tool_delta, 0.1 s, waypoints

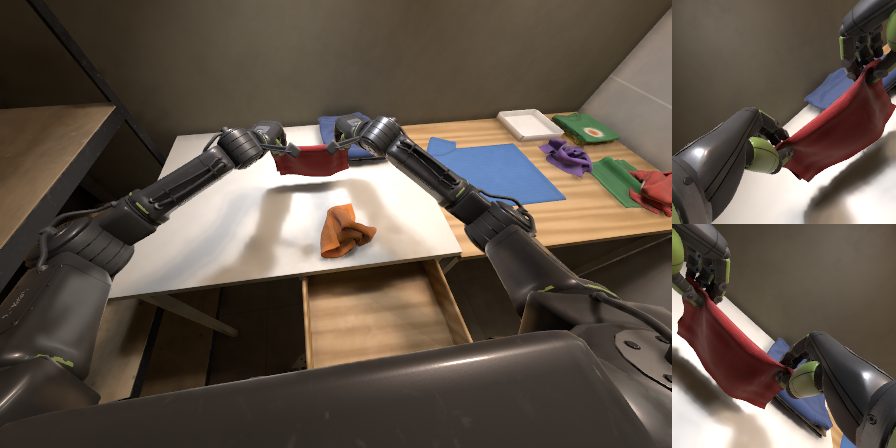R 14 418 579, -16 91 39, -35 -42 84, 0, tips 15 44 122, 20 60 126, 4 58 125, -12 52 122, -28 54 110. L -161 416 553, 4 91 41, -9 42 -90, 0, tips 17 -44 122, 22 -60 126, 4 -58 125, -12 -52 122, -28 -54 110. Base. Head -8 55. Camera 1373, 0 82 57, 100 0 0

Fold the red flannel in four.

R528506503492500500499t503522489i500481493m501493497r500501500l500500500 L472506498508500500500t501479490i498518493m501507496r500499500l500499500 B500500500 E502500
